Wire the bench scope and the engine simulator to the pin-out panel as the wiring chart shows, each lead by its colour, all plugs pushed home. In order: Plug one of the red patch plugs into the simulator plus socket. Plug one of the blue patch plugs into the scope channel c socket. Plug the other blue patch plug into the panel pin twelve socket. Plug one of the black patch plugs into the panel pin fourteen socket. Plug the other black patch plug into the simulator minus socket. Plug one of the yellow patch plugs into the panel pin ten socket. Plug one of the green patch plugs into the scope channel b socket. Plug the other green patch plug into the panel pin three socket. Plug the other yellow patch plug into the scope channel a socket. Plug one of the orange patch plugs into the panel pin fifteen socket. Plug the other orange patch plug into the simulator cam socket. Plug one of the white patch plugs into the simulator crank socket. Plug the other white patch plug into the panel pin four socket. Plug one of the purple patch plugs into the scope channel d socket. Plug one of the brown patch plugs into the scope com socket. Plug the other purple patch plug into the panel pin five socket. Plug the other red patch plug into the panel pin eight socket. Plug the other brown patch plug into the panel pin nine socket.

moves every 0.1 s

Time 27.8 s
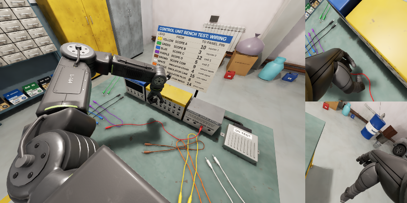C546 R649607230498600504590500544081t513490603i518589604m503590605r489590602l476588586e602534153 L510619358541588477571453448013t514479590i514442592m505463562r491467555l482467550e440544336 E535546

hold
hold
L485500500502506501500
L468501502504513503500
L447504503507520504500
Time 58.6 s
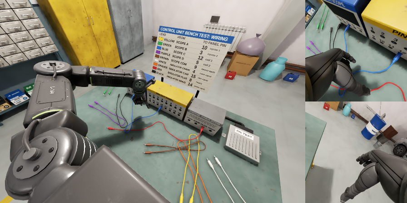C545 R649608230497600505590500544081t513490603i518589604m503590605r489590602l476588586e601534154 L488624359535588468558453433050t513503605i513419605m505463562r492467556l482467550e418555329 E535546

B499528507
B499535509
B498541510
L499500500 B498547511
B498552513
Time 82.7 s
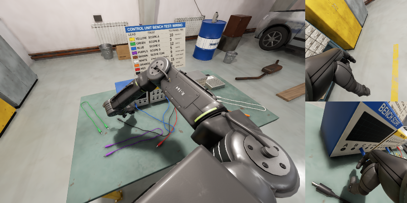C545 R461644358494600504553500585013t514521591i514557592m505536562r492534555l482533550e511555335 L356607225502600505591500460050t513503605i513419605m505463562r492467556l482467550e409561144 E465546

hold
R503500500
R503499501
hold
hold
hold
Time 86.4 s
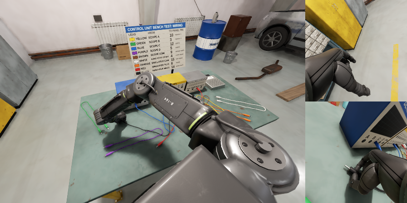C545 R447653351494600503552500585000t515529589i516547592m506536555r492533550l483533545e499565328 L356607225502600505591500460050t513503605i513419605m505463562r492467556l482467550e409561144 E465546

R501483499
R502477499
R509469500496503503500m500501499r499501499l500501499
R519464501490507506500e529470517 Le499500501
R537459501484513512500e549458524
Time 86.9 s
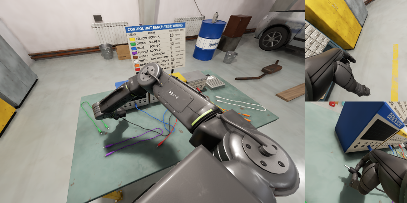C545 R450642351491600499555505583000t515529589i516547592m506537553r492534548l482534543e505557332 L356607225502600505591500459050t513503605i513419605m505463562r492467556l482467550e409561144 E465546

R553458500479518516500e573457526
R566460498476520520500r500501499l500501500e596466524
R570464497476520522500
R563471496480518521500
R550479497485514517500
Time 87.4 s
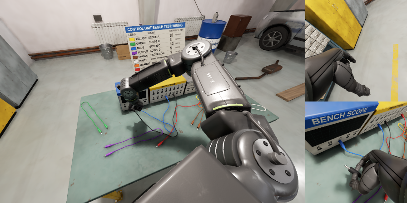C545 R474625350459588476567547558000t515529589i516547591m506537553r492535547l482535543e544544341 L356607225502600505591500459050t513503605i513419605m505463562r492467556l482467550e408561144 E465546

R530488497490509510500e552507495
R514494499495504505500
hold
hold
R501500499
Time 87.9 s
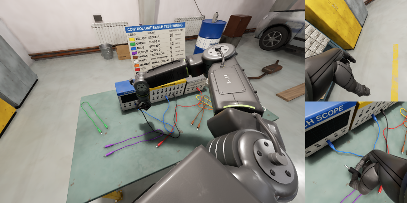C545 R481622350449582472566558548000t515529589i516547592m506537553r492535547l482535543e558546340 L355607225502600505591500459050t513503605i513419605m505463562r492467556l482467550e409561144 E465546

hold
B500495498
B500486495
B500476492
B500467488
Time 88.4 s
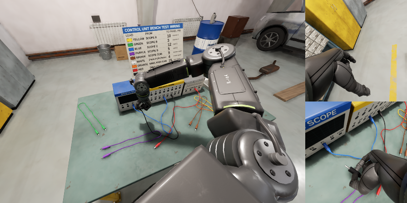C545 R482622350450582472566557548000t515529589i516547592m506537553r492535547l482535543e559546341 L356608225503600505591500459050t513503605i513419605m505463562r492467556l482467550e410561145 E465546

B499458485
B499450482
B499444480
B499438477
B499434476
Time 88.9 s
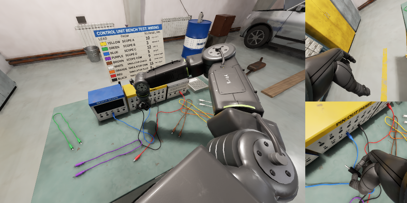C545 R482622350449582472566557548000t515529589i516547592m506537553r492535547l482535543e558546340 L356607225502600505591500459050t513503605i513419605m505463562r492467556l482467550e409561144 E465546

B499431475
Rt502520488i505479482r500501500 B498430475
B498430475
B498432475
B499436476
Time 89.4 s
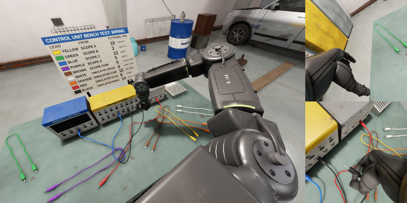C546 R481622349449582472566558548000t514529590i516547592m506537553r492536547l482535543e557546339 L355607225502600505591500460050t513503605i513419605m505463562r492467556l482467550e408561144 E465546

B499440478
B499446481
B499453483
B499461486
B500470489
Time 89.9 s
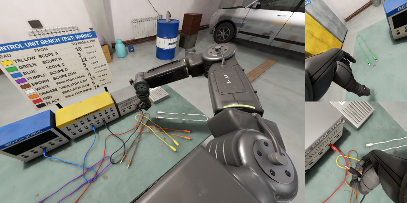C546 R481622349449581472566558548000t514529589i516547592m506537553r492536547l482535543e557546339 L355607225502600505591500460050t513503605i513419605m505463562r492467556l482467550e408561143 E465546

B500480493
B500489496
hold
hold
hold
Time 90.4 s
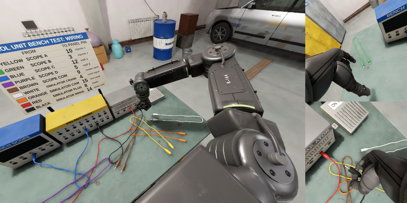C545 R481622349449582472566558548000t514529589i516547592m506537553r492536547l482535543e557546340 L355607225502600505591500460050t513503605i513419605m505463562r492467556l482467550e408561144 E465546

hold
hold
hold
hold
hold
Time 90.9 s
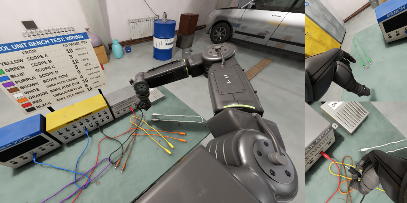C545 R481622349449582472566558548000t514529589i516547592m506537553r492536547l482535543e557546340 L355607225502600505591500460050t513503605i513419605m505463562r492467556l482467550e408561144 E465546

E503500
Rt503519489i505479481 E521500
E552500
E584500
E605500
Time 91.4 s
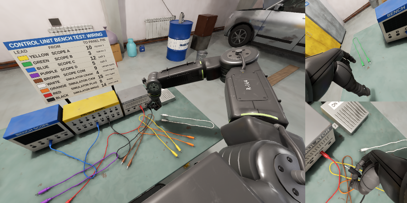C545 R502622351445582481573558536000t514529590i516547592m506537553r492536547l482535543e575546329 L357607250503600505583500445050t513503605i513419605m505463562r492467556l482467550e395561161 E475546

E608500
E591500
E558500
hold
hold
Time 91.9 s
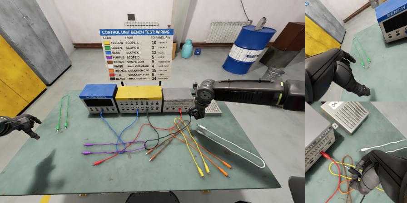C546 R552622341442582506582557502000t514529589i516547592m506537553r492536547l482535543e610546290 L378607309505600503553500415050t513503605i513419605m505463562r492467556l482467550e376561212 E499546

hold
hold
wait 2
R506511495
R512524493
R517541495
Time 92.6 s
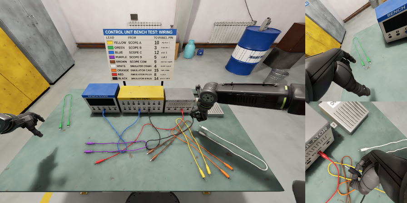C545 R555626339443582506582558501000t514529589i516547592m506537553r492536547l482535543e611547288 L379607310505600503552500414050t513503605i513419605m505463562r492467556l482467550e376561214 E500546

R519549500e502529501
R515547507e496528507
R509538513500500500500e492523509 Le500502501
R504523515
R501510515
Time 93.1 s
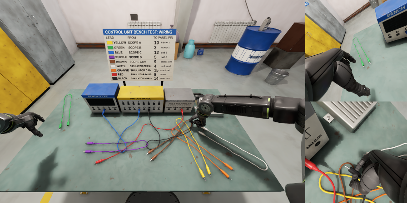C546 R560644343442582505582558501000t514529589i516547592m506537553r492536547l482535543e609558290 L379607310505600503552500414050t513503605i513419605m505463562r492467556l482467550e376562214 E500546

R500502509
R500500504
hold
hold
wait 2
R501500508500501500500
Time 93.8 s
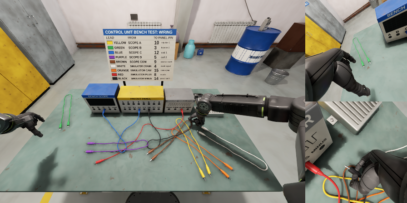C546 R560645345443582506582558501000t514529589i516547592m506537553r492536547l482535543e608558291 L379607310505600503552500414050t513503605i513419605m505463562r492467556l482467550e376562214 E500546

R501501516499503500500
R501501524499504500500
R500501527499503500500
R501501526499502500500
R501500522
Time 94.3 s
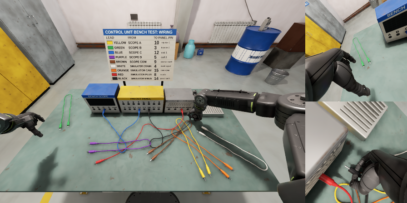C546 R560645355443582506582558497000t514529590i516547592m506537553r492536547l482535543e602561296 L379607310505600503552500414050t513503605i513419605m505463562r492467556l482467550e376562213 E500546

R501500515500501500500
R501499511t504519490i506479480
R500499508
R501499506
R500500505
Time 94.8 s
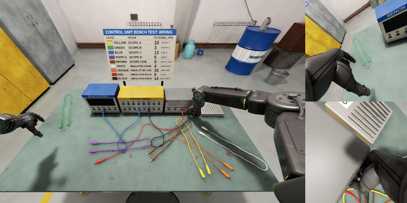C546 R560645361443582507582558496000t515529590i516546591m506537553r492536547l482535543e598562299 L379607310505600503552500414050t513503605i513419605m505463562r492467556l482467550e376562213 E500546

R500500506
R500500506
R500499507
hold
hold
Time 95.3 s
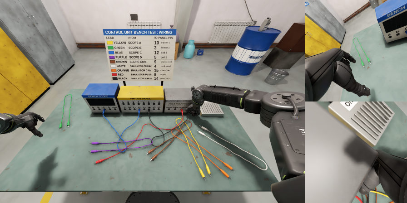C545 R560646363443582507582557496000t514529590i516546591m506537553r492536547l482535543e596563300 L379607310505600503552500414050t513503605i513419605m505463562r492467556l482467550e376562214 E500546

hold
R500499503
R500499505
R499499506
R499498506
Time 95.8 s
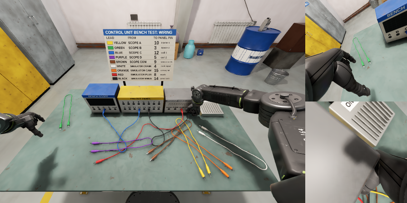C545 R560646364443582507582557496000t513529589i516546591m506537553r492536547l482535543e596564301 L379607311505600503552500414050t513503605i513419605m505463562r492467556l482467550e376562214 E500546

R498498507
R498498507
R498498507
R498497507e495497503
R499498506e495497503
